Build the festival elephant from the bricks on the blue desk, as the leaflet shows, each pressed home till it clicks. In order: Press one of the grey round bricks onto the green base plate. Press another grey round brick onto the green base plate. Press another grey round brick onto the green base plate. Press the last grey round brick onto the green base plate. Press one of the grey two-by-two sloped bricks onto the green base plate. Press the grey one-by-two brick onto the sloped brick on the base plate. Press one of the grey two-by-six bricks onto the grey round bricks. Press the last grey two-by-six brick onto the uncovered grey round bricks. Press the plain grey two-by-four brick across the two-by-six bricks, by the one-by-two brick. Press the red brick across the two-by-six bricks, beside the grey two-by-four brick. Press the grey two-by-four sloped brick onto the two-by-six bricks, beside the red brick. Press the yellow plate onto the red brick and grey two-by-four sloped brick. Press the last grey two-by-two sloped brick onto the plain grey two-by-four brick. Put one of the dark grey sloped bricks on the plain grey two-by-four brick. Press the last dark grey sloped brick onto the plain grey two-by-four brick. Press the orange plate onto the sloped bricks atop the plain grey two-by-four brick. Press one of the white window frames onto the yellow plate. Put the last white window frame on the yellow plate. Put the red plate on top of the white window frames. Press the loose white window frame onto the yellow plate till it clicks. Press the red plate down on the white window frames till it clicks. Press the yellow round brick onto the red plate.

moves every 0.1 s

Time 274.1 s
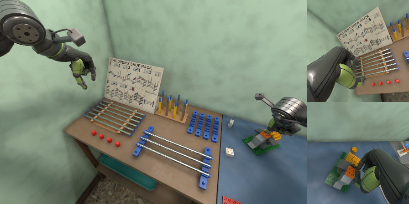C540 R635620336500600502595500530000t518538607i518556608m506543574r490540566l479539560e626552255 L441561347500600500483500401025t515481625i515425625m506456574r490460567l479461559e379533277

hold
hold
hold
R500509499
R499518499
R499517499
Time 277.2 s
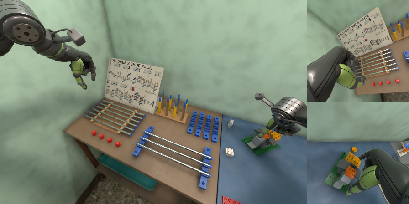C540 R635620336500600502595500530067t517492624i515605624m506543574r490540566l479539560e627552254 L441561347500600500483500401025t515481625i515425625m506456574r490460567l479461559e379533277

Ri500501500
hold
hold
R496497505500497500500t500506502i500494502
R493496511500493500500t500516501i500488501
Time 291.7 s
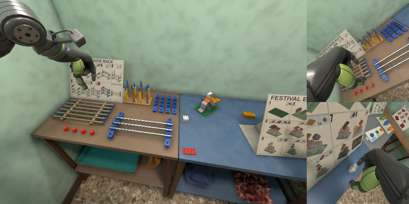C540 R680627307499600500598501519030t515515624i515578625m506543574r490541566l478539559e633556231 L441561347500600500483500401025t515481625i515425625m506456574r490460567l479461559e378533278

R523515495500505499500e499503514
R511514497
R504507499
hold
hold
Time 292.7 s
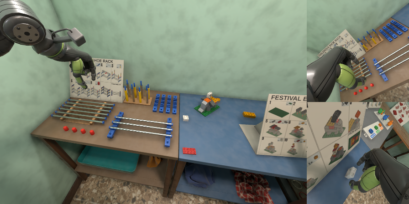C540 R689635305500600500599500513030t515515624i515578625m506543574r490541566l478539559e632558238 L441561347500600500483500401025t515481625i515425625m506456574r490460567l479461559e379533278

R500514499
R499511499
R499507499
R499504499
R499502499
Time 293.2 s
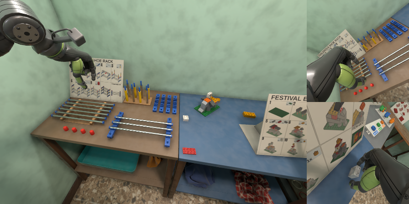C540 R689641305500600500599500513030t515515624i515578625m506543574r490541566l478539559e631560240 L441561347500600500483500401025t515481625i515425625m506456574r490460567l479461559e378533277

hold
hold
hold
Rt500512500i500488500
hold
Rt500507500i500493500
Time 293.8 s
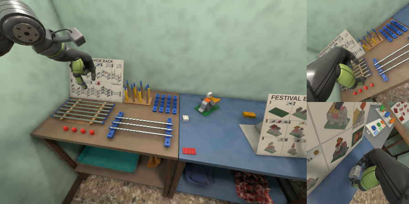C540 R689641305500600500599500513018t515523624i515569625m506543574r490541566l478539559e631560241 L441561347500600500483500401025t515481625i515425625m506456574r490460567l479461559e378533277

Rt500507499i501493499m500500499r500500499
Rt501517496i502483495m500500497r500500497l501500498
Rt502527491i504473490
R500493499i504475490m500500497r500500497l501500497
R500484499i504475492m500500497r499500497
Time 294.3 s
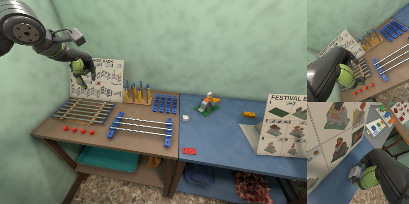C540 R689641305500600500599500513013t515527624i515567625m507543571r491541563l479539557e631560240 L441561347500600500483500401025t515481625i515425625m506456574r490460567l479461559e378533277

R493476502500499500500t502523493i504477493m500500497l500500498
R481471506500497500500t502521494i504479494m500500497r500500497l500500498
R468471510500495500500t502518495i503481494m500500497l500501498
R460475513500494500500t502515496i502484495m500500497r500501497l500501498
R455479515500493500500t501513497i501486496m500500497l500501498
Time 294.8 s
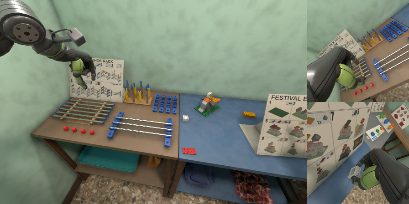C540 R677628310500600500598500519014t515526624i515567625m507543566r490541559l479540554e632556234 L441561347500600500483500401025t515481625i515425625m506456574r490460567l479461559e378533278

R453481515500493500500t501512497i502487497m500501498r500501498l500501498
R453482515500493500500i502488497m500501498r500501498
R453482515500492501500t501512497m500501499l500501499e499493505
R452482516500492501500m500501499r499501499e498491509
R454481515500493500500
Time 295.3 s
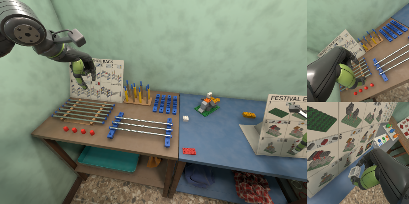C540 R652619319500600500595500532015t515526624i515567625m507545563r490542556l478542551e632553235 L441561347500600500483500401025t515481625i515425625m506456574r490460567l479461559e379533278

R454481514500493500500i501487496
R454481515500493501500
R453483516500492501500
R453486516499492501500t501514497i502487497
R452490516499492500500t501515496i502485496
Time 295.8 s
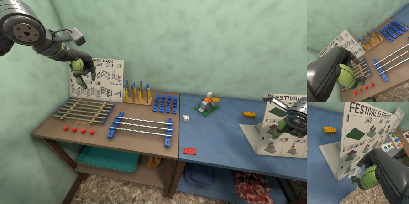C540 R627609327500600500589500545015t515526624i515567625m507545563r489542556l478542551e630550244 L441561347500600500483500401025t515481625i515425625m506456574r490460567l479461559e379533277

R452496515500493500500t501516496e490491528
R452503515500493501500t501515496
R453509515500492501500i502486496
R454516514500492500500
R456520514500493500500
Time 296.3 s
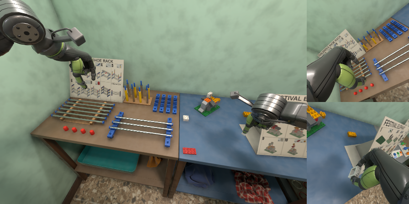C540 R602612336500600500582500557015t515526624i515567625m507545563r489542556l478542551e624548259 L441560347500600500483500401025t515481625i515425625m506456574r490460567l479461559e379533277

R457523513500493500500
R459525513501494501500
R465523511501494501500
R472519508500495500500
R482512505500497500500
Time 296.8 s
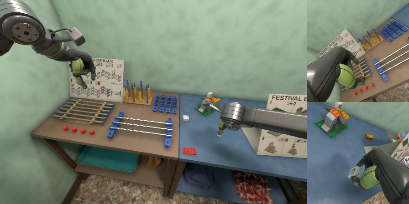C540 R582625343500600500575500566015t515526624i515567625m507545563r489542556l478542551e615553274 L441561347500600500483500401025t515481625i515425625m506456574r490460567l479461559e379533277

R492505502
hold
hold
hold
hold
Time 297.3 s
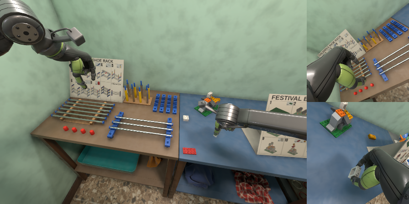C540 R580626344500600500574500567015t515526624i515567625m507545563r489542556l478542551e613554276 L441560347500600500483500401025t515481625i515425625m506456574r490460567l479461559e379533277

hold
R502499498
hold
R501499499
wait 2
B503498500
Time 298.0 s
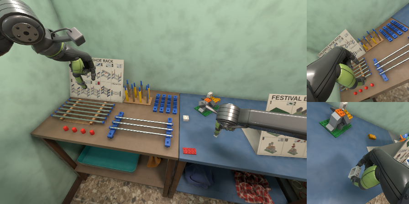C540 R580626344500600500574500567015t515526624i515567625m507545563r489542556l478542551e614554275 L441561347500600500483500401025t515481625i515425625m506456574r490460567l479461559e379533277

B513493500
B526485500
B538478501
B545474501
B548473501
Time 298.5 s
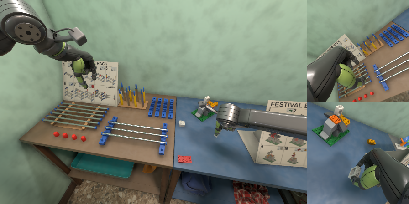C540 R581626344500600500574500567015t515526624i515567625m507545563r489542556l478542551e614554276 L442560348500600500483500401025t515481625i515425625m506456574r490460567l479461559e380532279

B546474500
B540478501
B528484501
B515492500
hold
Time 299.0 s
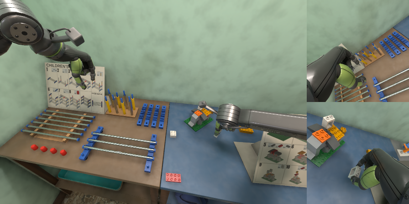C541 R580627342499600499574501567015t515526624i515567625m507545563r489542556l478542551e612553273 L440561346500600499483499401025t515481625i515425625m506456574r490460567l479461559e377533275

hold
hold
hold
hold
hold
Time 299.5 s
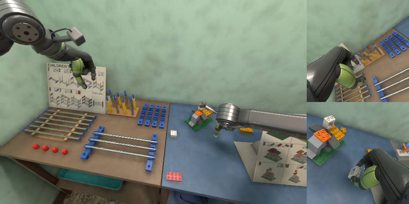C540 R580626344500600500574500567015t515526624i515567625m507545563r489542556l478542551e614554276 L441561347500600500483500401025t515481625i515425625m506456574r490460567l479461559e379533277

hold
hold
hold
R500498501
R499494510500501500500t500514496
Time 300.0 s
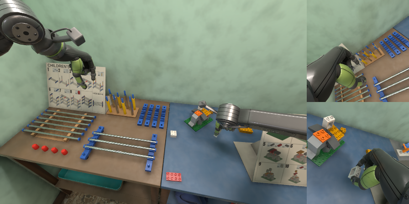C540 R580626344500600500574500567015t515526624i515567625m507545563r489542556l478542551e614554276 L441560347500600500483500401025t515481625i515425625m506456574r490460567l479461559e379533277

R498488520500503500500
R497481531500505500500
R496477539500505500500
R495475543501506499500t502515497i503485496
R495476542501506499500
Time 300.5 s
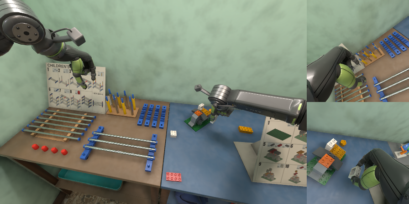C540 R579617361500600499580500560015t514526624i515567625m507545563r489542556l478542551e603551285 L441561347500600500483500401025t515481625i515425625m506456574r490460567l479461559e379533277

R496486538501505500500
R497497532501504500500
R499508519501503500500
R500513508t501513496i501486496
R501510500i501487497
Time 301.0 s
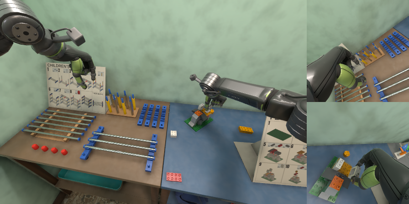C540 R577616375500600500584501555015t515526624i516567625m507545563r489542556l478542551e591554293 L441561347500600500483500401025t515481625i515425625m506456574r490460567l479461559e379533277

Rt501513497
hold
R501499499t501514497i502485496
R501499500t502513497i502487496
R503500503500501499500
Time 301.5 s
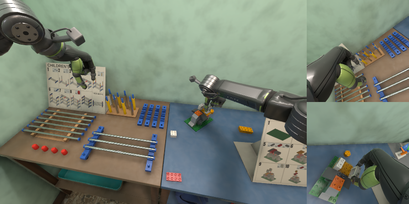C540 R577617375500600500584500555015t515526624i515567625m507545563r489542556l478542551e591554293 L441561347500600500483500401025t515481625i515425625m506456574r490460567l479461559e379533277

R505500505500503498500t501512497i501488497
R504500503i502488497
R502500500t501514497i502487497
R501504499t501513497
R501508498
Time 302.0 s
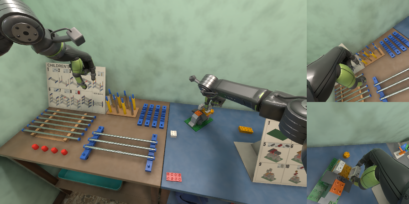C540 R578618377502600500585498553015t515526624i515568625m507545563r489542556l478542551e588555294 L441561347500600500483500401025t515481625i515425625m506456574r490460567l479461559e379533277

R500508498
R500505498
R500503499t501512497i502488497
R500503499
R500503499t501511497i501488497
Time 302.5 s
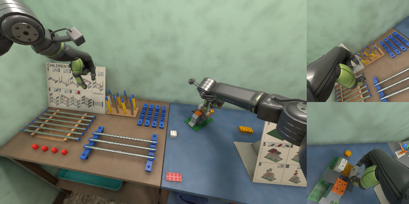C540 R578622377502600500585498553015t515526624i516568626m507545563r489542556l478542551e588557295 L441561347500600500483500401025t515481625i515425625m506456574r490460567l479461559e379533277

R501503498
R501503499
R501505498t501512497i502487496
R501506498t501513497i502486496
R501507498t501514497i503485496
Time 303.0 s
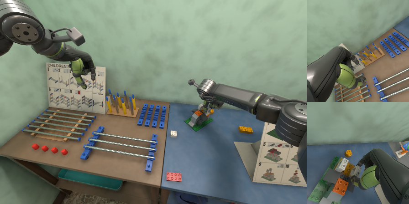C540 R578623377502600501585498553015t516526624i515567625m507545563r489542556l478542551e588558295 L441561347500600500483500401025t515481625i515425625m506456574r490460567l479461559e379533277

R501508498t501517496i503483495
Rt501518495i503482495
R501505498
hold
R501502499
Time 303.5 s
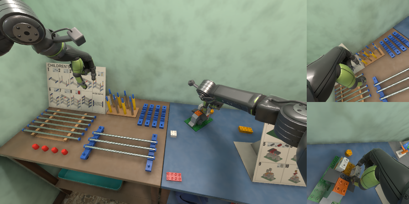C540 R578624377502600501585498553015t515526624i516567625m507545563r489542556l478542551e588558295 L441561347500600500483500401025t515481625i515425625m506456574r490460567l479461559e379533278

R501500499
hold
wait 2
Rt502513497i502487497
Rt500504499i500495499
Rt500499500i500501500
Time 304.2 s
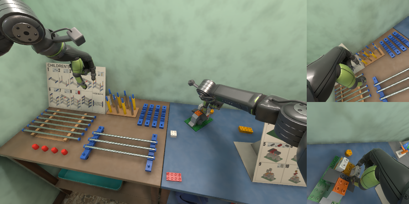C540 R578624377502600500585498553016t515525624i515568625m507545563r489542556l478542551e587558295 L441561347500600500483500401025t515481625i515425625m506456574r490460567l479461559e379533277

Rt500497500i500503500
Rt500495500i500505500
Rt500495500i500506500m500499505r500500503l501498502
Ri500504500m500499506r500499504l500499502
Rm500500506r500498507l501498505
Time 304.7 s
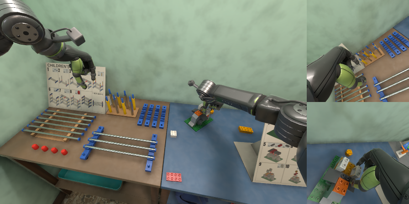C540 R578624377502600500585498553025t515520624i515574625m507544568r490542559l478540553e587558295 L441561347500600500483500401025t515481625i515425625m506456574r490460567l479461559e379533277

R501497498m500500506r500500504l500500504
R501493499m500499505r500501503l500500502
R501488499m500499504r500500502l500500502
R501482499r500500502
R500478499
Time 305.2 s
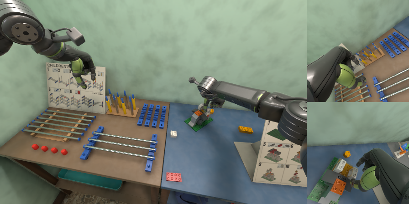C540 R578618377502600500585498553025t515519624i515575625m507543574r490541564l478540558e588556295 L441561347500600500483500401025t515481625i515425625m506456574r490460567l479461559e379533277

R500478499r500499501l501500501
R501483498l501500501
R501490499r500499501
R501496499l500500501
hold
hold
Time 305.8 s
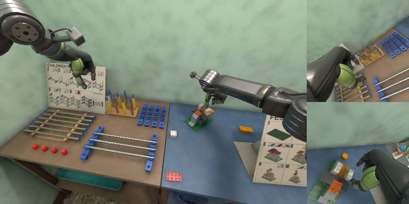C540 R578613377502600500585499553025t515519624i516575625m507543574r490540566l478540559e589552294 L441561347500600500483500401025t515481625i515425625m506456574r490460567l479461559e379533277

hold
Rt500497501i499505501
Rt500487502i499515502
Rt501478501i500524500
Rt501477499i501523497
Rt501481497i501515496
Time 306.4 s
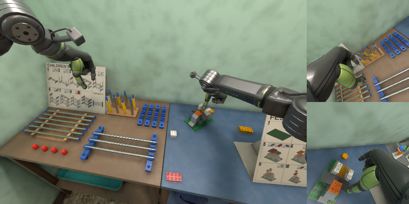C540 R578613377502600500585499553062t515495625i515601625m507543574r490540566l478540559e589552294 L441561347500600500483500401025t515481625i515425625m506456574r490460567l479461559e379533277

hold
Ri500503499
hold
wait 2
R495499491501497500500t499504501i499492502
R488500481500494501500t499511501i499481497
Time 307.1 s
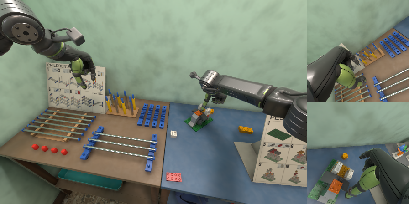C540 R577613376502600501584498554070t516489623i515604624m507543574r490540566l478540559e590552293 L441561347500600500483500401025t515481625i515425625m506456574r490460567l479461559e379533277

R483500472500492501500t500514501i500483496
R478500466500489500500t500512498i501486488
R473502461500487500500t500510493i501489486
R471503458499487501500t500512485i500496492
R471504457499486501500t501510485i501497495
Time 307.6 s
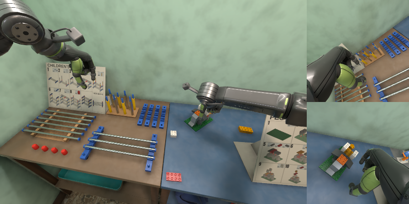C540 R564614358501600501571498570036t516510617i516578610m507543574r490540566l478540559e600549287 L441560347500600500483500401025t515481625i515425625m506456574r490460567l479461559e379533277

R471505458499486501500t500507494i500499499
R471508458499486501500t500506502i502491496m500500498r500500498l501500499
R471510458499486501500t499500500i499500500m499500500r501500500l501499500
R472511458499487501500t500506495i500496498m500500499r500500499l500500499
R471511457500487500500t500499495i499503500m500500501r500500501l500500501
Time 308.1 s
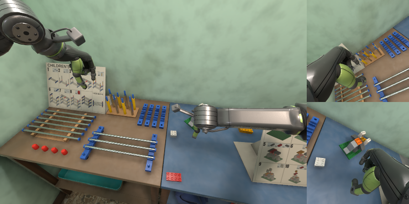C540 R548619336500600501551499586026t515518609i516575608m506543573r490540565l479539559e603550285 L441561347500600500483500401025t515481625i515425625m506456574r490460567l479461559e379533277

R471511458500486500500t500498501i500498499
R471511458499486501500t501498499i500502500e490504507
R472512459499487501500i500502501
R472511460499487501500t500500498
R472513459499486500500
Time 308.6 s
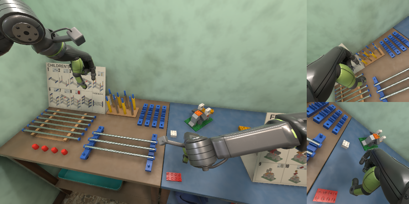C540 R532626315500600500528500596027t517518606i516576608m506543574r490540566l479539560e598554289 L441560347500600500483500401025t515481625i515425625m506456574r490460567l479461559e379533277

R473514460500486500500
R476515464500488501500
R480516470499491501500
R487516480499494500500
R493515489500497500500
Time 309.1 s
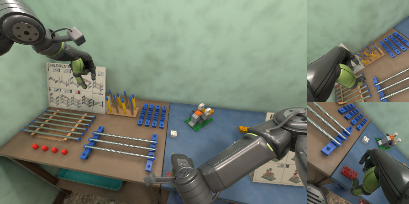C540 R520634298500600500509500600028t516517607i516576608m506543574r490540566l479539560e587563295 L441560347500600500483500401025t515481625i515425625m506456574r490460567l479461559e379533277

R498509495
hold
hold
hold
R506502506
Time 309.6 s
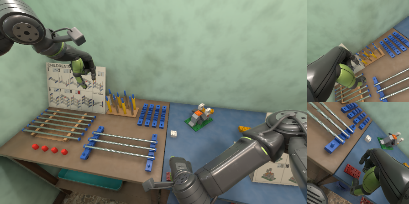C540 R519637297500600500508500600028t516517607i516576608m506543574r490540566l479539560e586565295 L441560347500600500483500401025t515481625i515425625m506456574r490460567l479461559e379533277

R510505511
R508510508500501501500
R503514502
R501518498
R500520498
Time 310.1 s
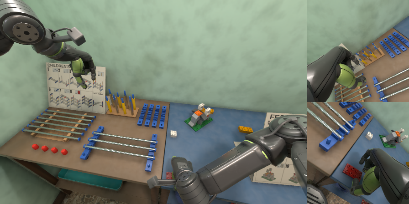C540 R522645300500600500509500600028t516517607i516576608m506543574r490540566l479539560e589568294 L441560347500600500483500401025t515481625i515425625m506456574r490460567l479461559e379533277

R500517499
R500512499500500500500
R501509499
R501507499
R501504499
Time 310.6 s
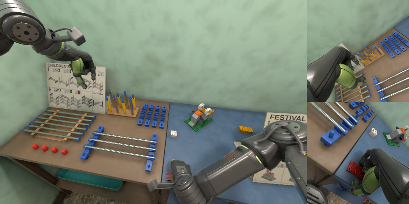C540 R522651300500600500509500600027t516517607i516576608m506543574r490540566l479539560e588572293 L441560347500600500483500401025t515481625i515425625m506456574r490460567l479461559e379533277

hold
hold
Rt500505500i500495500
hold
Rt501504500
Rt501502500i501495500
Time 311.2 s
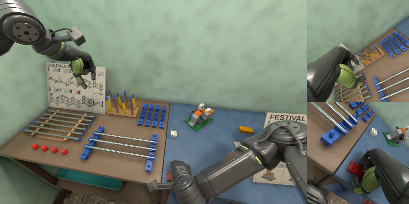C540 R522651300500600500509500600021t516522607i517572607m506543574r490540566l479539560e588573293 L441560347500600500483500401025t515481625i515425625m506456574r490460567l479461559e379533277

hold
Rt500501500i500495501
Rt500503500i500496501
Rt500504500i500495501
Rt500501499i500498499
Rt500505498i501495497m500500498r500500498l500500498
Rt501509496i502491495m500500497r500500497l501500497
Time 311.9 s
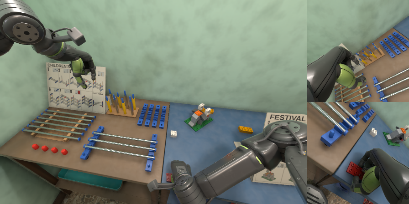C540 R522651300500600500509500600016t517524606i517566608m506543573r490540566l479539559e588573293 L441560347500600500483500401025t515481625i515425625m506456574r490460567l479461559e379533277

Rt501510497m500500497
R500499500t501511496i502488495m500500497r500500497l501501497
R500497500m500500497r500500497
R500495500m500500497l500500498
R501492499m500500497r500500497l500500498
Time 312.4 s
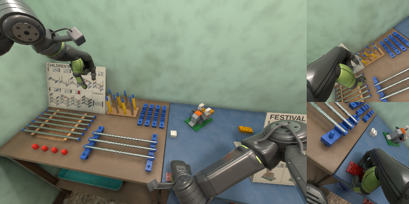C540 R522650300500600500509500600015t517525607i517567608m506543568r490540561l479540555e588572293 L441561347500600500483500401025t515481625i515425625m506456574r490460567l479461559e379533277

R501489499
R501483501m500500497r500501497l500501498
R503478504500501500500
R511475514500505500500
R519475526500509499500m500501498r500501499l500501498
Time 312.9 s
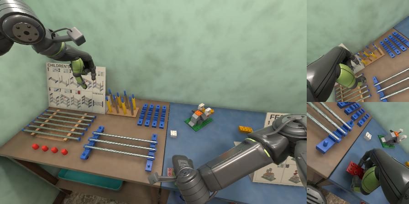C540 R524641303500600500512500599015t517525607i517567608m506543565r490541557l479541552e591565293 L441560347500600500483500401025t515481625i515425625m506456574r490460567l479461559e379533277

R524477536500511500500
R527480541500512500500
R529482543500514500500m500501499r499501499
R529483543500514500500
R528484544501514500500
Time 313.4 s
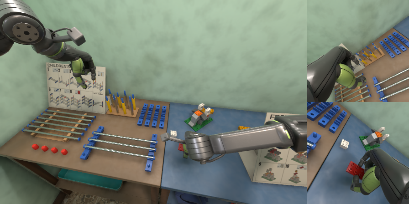C540 R538630325499600499535501594016t517525607i517567608m506545562r490542556l478542551e600555288 L441560347500600500483500401025t515481625i515425625m506456574r490460567l479461559e379533277

R529485544501514499500
R530485544501514499500
R530484544501514500500
R529484544500514500500
R529484544500514499500
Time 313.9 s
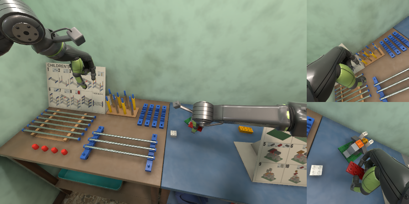C540 R554622349499600499558501581016t517525607i517567608m506545562r490542556l478542551e600551287 L441560347500600500483500401025t515481625i515425625m506456574r490460567l479461559e379533277

R529484544501513499500
R529485544501513499500
R530486544501514500500
R529489543501514500500
R527495540501513499500
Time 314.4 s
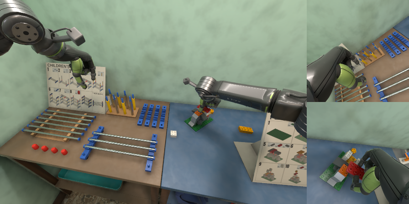C540 R569615373499600499577501564016t517525607i517567608m506545562r490542556l478542551e591551293 L441560347500600500483500401025t515481625i515425625m506456574r490460567l479461559e379533277

R522502534501511499500
R515509522501507499500
R508513510501503499500
R503509502
R501503499501501500500
